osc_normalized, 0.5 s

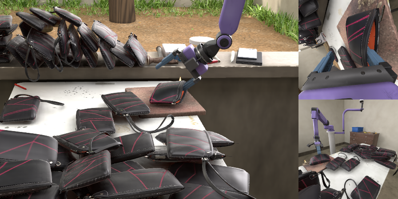R 632 39 86, 68 35 -64, -57 -29 -77, 94. Camera -240 1284 551, 57 -75 -34, -79 -62 3

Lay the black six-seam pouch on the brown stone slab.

[-0.193, -0.102, 0.068, -0.004, 0.013, 0.000, -0.99]
